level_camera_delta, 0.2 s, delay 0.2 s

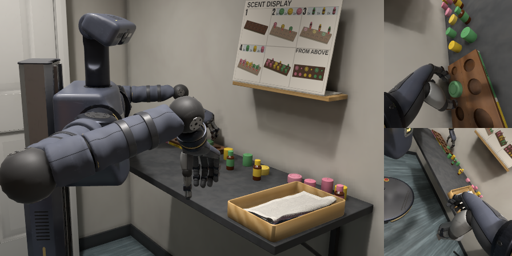R 9 369 930, 0 100 0, 32 0 95, 62, tips 15 9 125, 21 85 125, 4 85 126, -13 86 122, -27 88 109. L 69 479 1818, 18 94 29, -85 0 52, 60, tips 15 -9 125, 24 -84 126, 6 -84 125, -10 -40 66, -22 -39 59. Base. Camera 1342, 0 24 97, 100 -1 0

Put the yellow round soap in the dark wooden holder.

R500500500500500500501t500500500i500500500m500500500r500500500l500500500 L492477494500500500504t500502500i500499500m500499500r500501499l500500500 B500500500
